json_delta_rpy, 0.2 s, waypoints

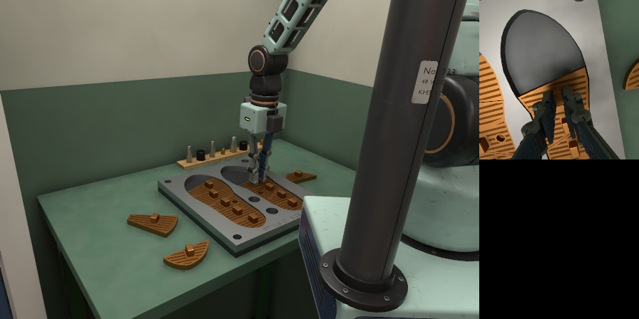R 434 204 899, 0 0 -100, 61 -79 0, 12. Base. Camera -376 280 1284, 92 -3 -39, -1 -100 5

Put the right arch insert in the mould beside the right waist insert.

{"arm": {"position": {"x": 0.7, "y": 0.6, "z": -0.3}, "rotation": {"roll": -0.5, "pitch": 0.3, "yaw": 0.0}, "grip": 0.14}, "base": {"forward": -0.4, "left": 0.0, "turn_left": 0.0}}
